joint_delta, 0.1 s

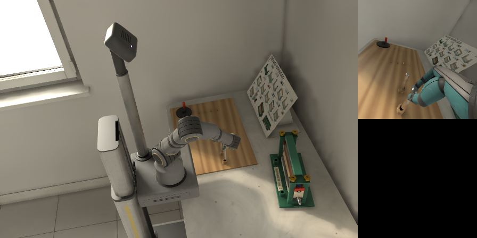R joints 53 31 57 132 36 30 -82, 350 140 882, -31 21 -93, 55 83 1, 4, tips 12 25 104, 14 46 106, 6 38 53. Torso joints 540. Base. Camera 104 -1138 2283, 2 74 -67, 98 -13 -12

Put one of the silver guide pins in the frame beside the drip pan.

R644409614560645451519496t501512496i502488495m500500500 B500500500
